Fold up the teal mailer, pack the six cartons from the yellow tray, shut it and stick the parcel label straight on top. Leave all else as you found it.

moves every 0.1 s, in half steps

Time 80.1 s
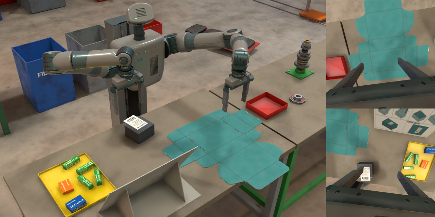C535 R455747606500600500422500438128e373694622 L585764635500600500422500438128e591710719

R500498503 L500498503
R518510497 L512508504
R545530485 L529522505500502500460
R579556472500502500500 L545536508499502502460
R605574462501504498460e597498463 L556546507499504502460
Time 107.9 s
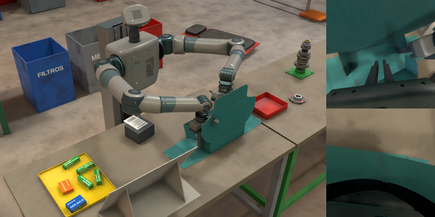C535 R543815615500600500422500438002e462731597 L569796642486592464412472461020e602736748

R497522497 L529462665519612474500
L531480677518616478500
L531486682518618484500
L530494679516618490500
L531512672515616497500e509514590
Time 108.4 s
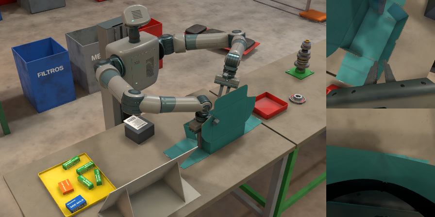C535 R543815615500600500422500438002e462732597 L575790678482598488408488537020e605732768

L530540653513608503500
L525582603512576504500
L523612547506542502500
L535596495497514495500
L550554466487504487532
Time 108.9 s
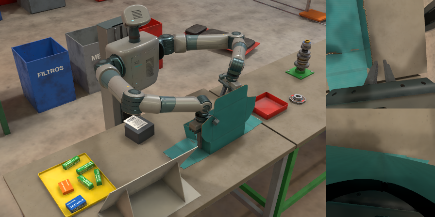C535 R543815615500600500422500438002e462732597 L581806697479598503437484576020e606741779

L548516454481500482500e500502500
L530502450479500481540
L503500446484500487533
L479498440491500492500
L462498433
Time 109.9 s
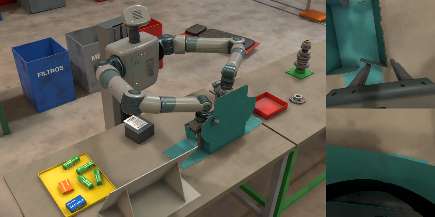C535 R543815615500600500421500438002e462732597 L575808675490599491436500577075e605742762

L466500475e493496464
R497522497500500500500 L472500480499500502472e494494472
L479500485
L486500489500500500490
L492500491500500500490
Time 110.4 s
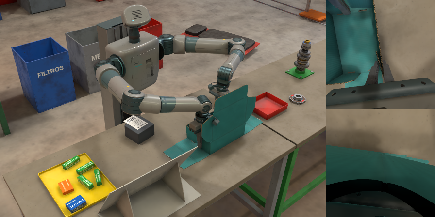C535 R543815615500600500421500438002e462732597 L570808671490599491436500577015e604741757

L496500492500500500493
L497500495499500502493
L497498497502502501495
L496498499502502501495
L496498499502502501503
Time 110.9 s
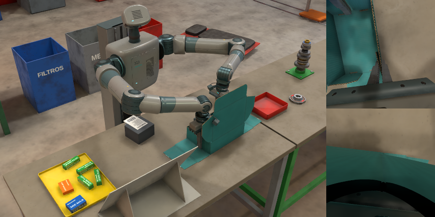C535 R543815615500600500422500438002e462732597 L570808670490599491436501577009e604741756

L496500502
L496500505500502503528
L505500507
L514500509500500500535
L527500514
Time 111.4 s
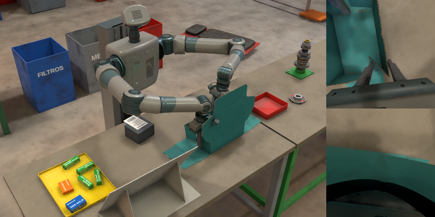C535 R543815615500600500422500438002e462732597 L570808671489599491436500577069e604741757

L539498521500500500516
L552498532
R496522499 L558490539
L549448535
L537402525500496497460e500450528
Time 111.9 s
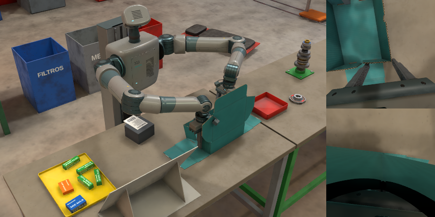C535 R543815615500600500422500438002e462732597 L580806677489599491436500577085e606741766

L526378503496476492460e496430512
L520384485491452482460
L520410469482422478485
L519432461470402476500
L521458452458392479500
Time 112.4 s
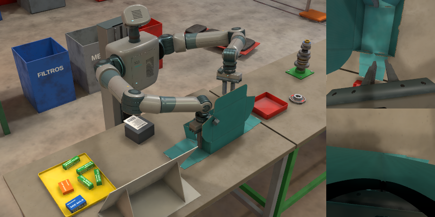C535 R543815615500600500422500438002e462731597 L585784675506598481413514547030e605728769

L521478445449392484500e502512494
L520500444437394492500e506548492
L519518448429398499500
L515530453418404509500
L512534456411412515500
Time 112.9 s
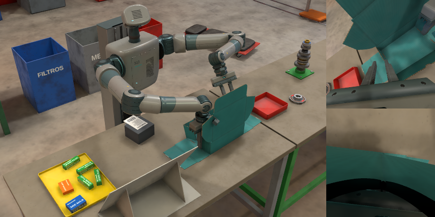C535 R543815615501600500422500438002e462731597 L590784664537582456409522465030e606736768

L509526466426434515500
L504514480454462509500
hold
hold
hold
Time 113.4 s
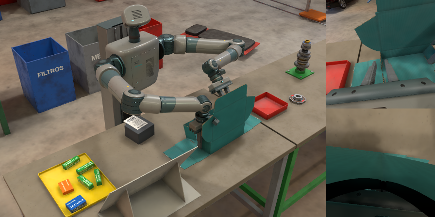C535 R543815615501600500422500438002e462731597 L591788660547568443423500436030e606748768

L500500500
hold
hold
L501500498
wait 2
L500500497
hold
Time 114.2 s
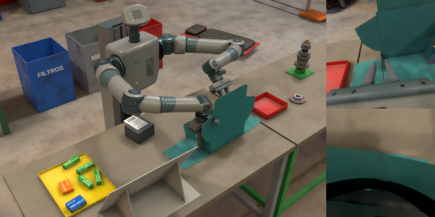C535 R543815615501600500422500438002e462731597 L592788660547568443423500436030e606748768

hold
L498500499
L498512499502500501500
L497546497508498506500
L497582495512496510500
L495602493e497544485
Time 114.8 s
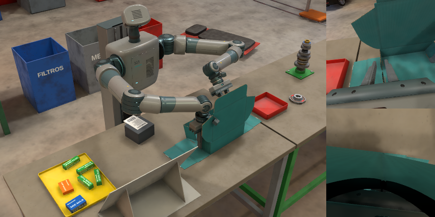C535 R543815615501600500422500438002e462731597 L591794660545571446423500436030e606750767

L494596495
L494562498502500501500
L496530499500500500470
L498508499
hold
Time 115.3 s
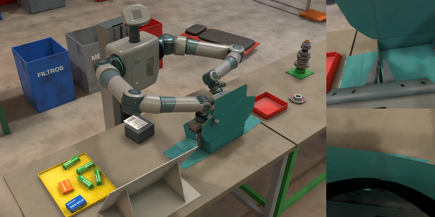C535 R543815615501600499422500438003e462731597 L591807659545573448424500435004e605756766

hold
L498504496503500503500
R496520499 L503518490509500508500
L508530483516500513500
L508538483522500518500
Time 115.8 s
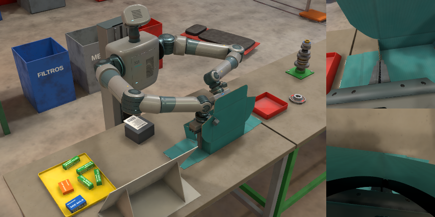C535 R543815615501600499421500438002e462732597 L592807658543575449424500436003e605756766

L507544488525498520500
L505546491526498521500
L504546495526498519500
L501544498523498516500
L500542500523498516500
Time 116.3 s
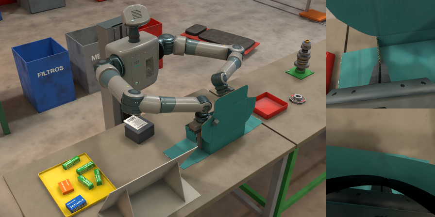C535 R543815614501600499421500439002e462732597 L593812657532587462423500436003e605754760

L500546500523496519500
L499546502523496519500
L500538500516498513500
hold
L499528502509498505500
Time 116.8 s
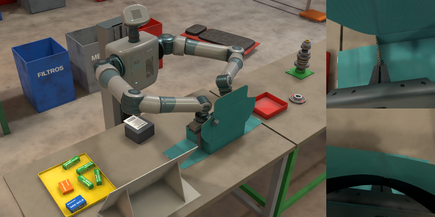C535 R543815614501600499421500439002e462732597 L593815656524593471423499436003e604754756

hold
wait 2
R497518500502498501522 L499518502
R497510500 L499510502
R497470500 L499508502
R497420500
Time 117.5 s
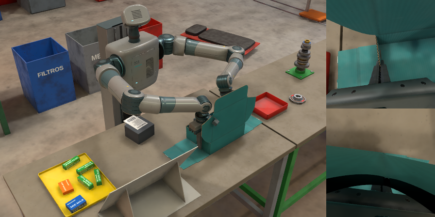C535 R543815614500600499421500438002e462732597 L593815656523593471423500436003e604754756

R499366502
R495336503502500494500e477416507
R458372482506502487500 L497508507e497494485
R422424457509502473491
R393486439513502462500e301522437
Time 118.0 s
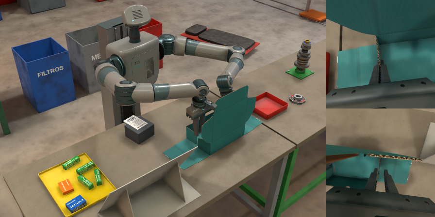C535 R538790612506600501421505439015e450719595 L593815656523593472423500436003e604753755

R381532434516502451500e270560440
R377560436519504448500e258584459
R375568438520504447500
R375566438518504445500 L499508507505498504500
R380564439516502451500 L499508507500498510500
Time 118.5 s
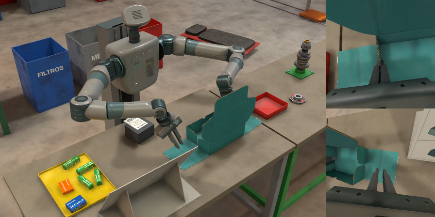C535 R513800598542590513429541443015e400735587 L593815656523593472423500436003e604753756

R389558443513502459500 L499506507493498518500
R422540460509502473500 L499506507487500526500
R458520482503502487500 L499506507485500529500
R493506499 L499506507487500523500
R513502513
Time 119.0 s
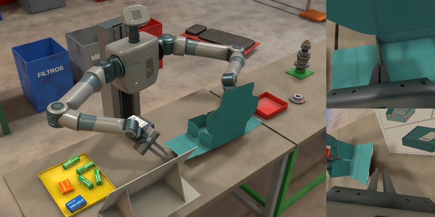C535 R498808590558579517438558447015e376745593 L593815656512592462424483437003e605756764

R533502529e532496490
R553500548500500500508e551492482
R564488557e563488479 L499508504507500501500
R567472557500500500504e568482480 L497508503510500498500
R561450552 L496508502513500493500
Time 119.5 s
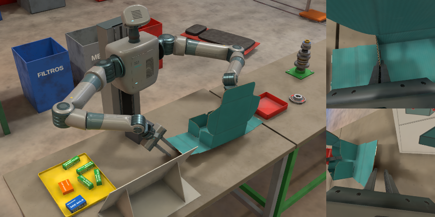C535 R507806597558579517438558447026e384743590 L594815657513592464424485436003e605756764

R559440551500500500507 L491510498513500490500
R556434548 L492510501513500490500
R558436552500500500507 L492512501514500489500
R564450557 L492512501514500489500e491488457
R567462557 L494514501513500490500
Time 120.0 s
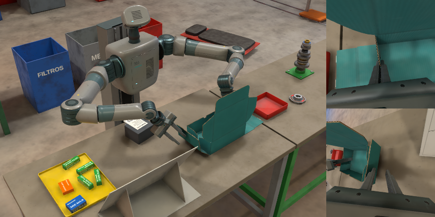C535 R519794608558579517437558447037e396737587 L593815656523593472424499435004e604753756

R567478560 L497514503512500492500
R569492561 L497514503511498493500
R569506561
R567516557499498502503e588494496
R552526544491498511500e594480501
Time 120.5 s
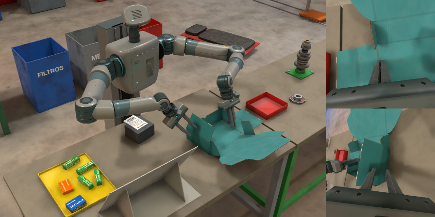C535 R534792620558579517437557447041e413734586 L593815656523593473423501437004e604752755

R533530529481500523500
R517530517468502533500
R508532509457502540500
R503538505450502542500
R500546503448504542500
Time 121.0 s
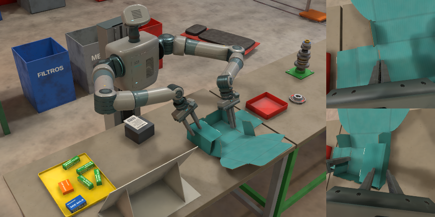C535 R538796624541591498428531438041e435723589 L593815656524593473423501437004e604752755

R500562503454504538500
R500580503464502532500e620488543
R497592500477500525500e585512528
R504504495500500500500 L503504497500500500500 B500500500
hold
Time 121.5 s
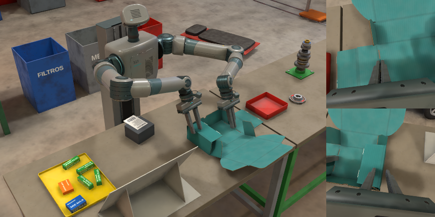C535 R539796624529592475424507436039e450715596 L593815656524593473423501437004e604753754

hold
hold
L499504502
R499502502499500504494
R492478501501500506500
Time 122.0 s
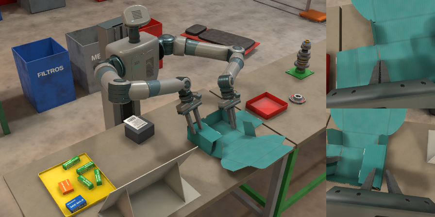C535 R540795624531593479424511436034e448716595 L593815656522593472422499437003e604753756

R483450496501502511500
R482422488503502515500
R486410479505502517500
R496412463505500517500
R502420453505500517500
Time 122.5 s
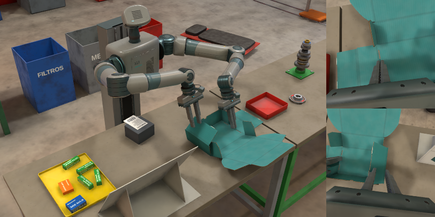C535 R537782620521596481423504437033e447708597 L593815655523593472422500437003e604753755

R507428447505502517500
R507436449503502515500
R505456465
hold
hold
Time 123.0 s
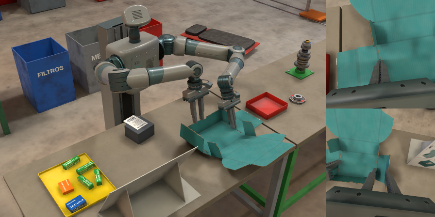C535 R539770612512598483422499437034e449704599 L593815655523593472422500437003e604753755

R498498499500500500500
hold
hold
R499500502
R512510492505500504496
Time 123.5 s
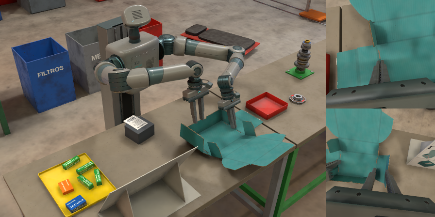C535 R539770611512598483422499437034e449704600 L593815655523593472422500437003e604753755

R531526474515498510500e546528504
R554544456523498516500e575548509 L499508502
R567556443531498520500e600562519 L499512502
R568558444531498520500 L499516502
R562552449527498517500
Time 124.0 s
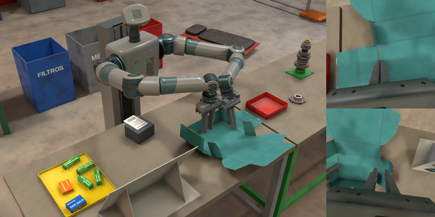C535 R550779602499600502423501436030e463713602 L593815656523593472422500437003e604752755

R554546456523498516500
R545558464517498511500
R537580473509498508500
R524594483
R509594495
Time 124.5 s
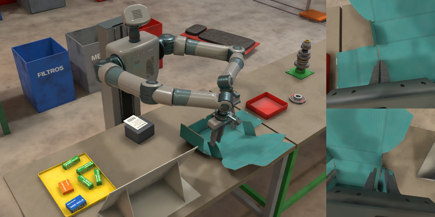C535 R559794596492599512424502435030e482727611 L593815656523593472422500437003e604752755

R502572501498500499500
R497542503
hold
R499502502
hold
hold
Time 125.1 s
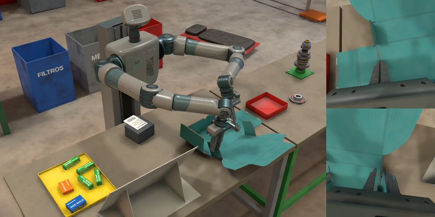C535 R559802596493599512424502435030e481732609 L593815656523593472422500437003e604752755

R497496500501500498500
R496492502503500497495
hold
R497494503501500498495
hold
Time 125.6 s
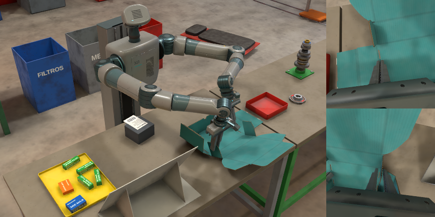C535 R559801596494599513424504435019e480731608 L593815656523593472422500437003e604752755

R499498502500500500495
hold
R497500500500500500496
hold
R497500500500500500497
